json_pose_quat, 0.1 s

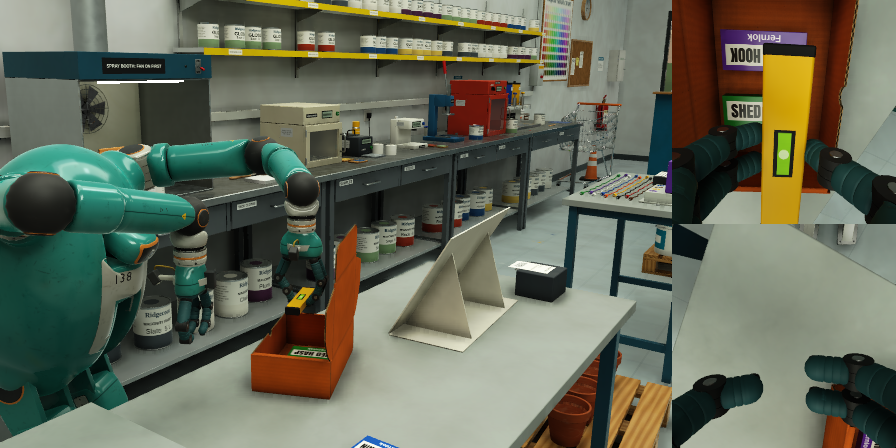R 371 -194 937, 1 -2 -100, -10 99 -2, 26, tips 0 -22 130, 12 21 131, -12 21 131. L 521 31 955, -1 1 -100, -100 1 1, 25, tips 0 21 146, 12 -21 146, -12 -21 146. Base. Camera 875 -1306 1438, -20 95 -23, 98 21 1
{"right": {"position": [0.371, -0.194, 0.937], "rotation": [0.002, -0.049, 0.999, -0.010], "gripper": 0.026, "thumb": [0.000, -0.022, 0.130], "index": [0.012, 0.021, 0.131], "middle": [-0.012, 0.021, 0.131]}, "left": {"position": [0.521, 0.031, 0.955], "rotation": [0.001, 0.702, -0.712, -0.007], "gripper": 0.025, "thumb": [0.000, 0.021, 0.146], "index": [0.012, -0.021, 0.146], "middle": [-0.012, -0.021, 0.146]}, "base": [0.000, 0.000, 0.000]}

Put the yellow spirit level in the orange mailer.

{"right": {"rotation": [0.001, -0.049, 0.999, -0.010], "thumb": [0.000, -0.022, 0.129]}, "left": {"position": [0.534, 0.014, 0.921], "rotation": [0.000, 0.702, -0.713, -0.003], "gripper": 0.010, "thumb": [0.000, 0.007, 0.140], "index": [0.012, -0.010, 0.143], "middle": [-0.012, -0.010, 0.143]}}
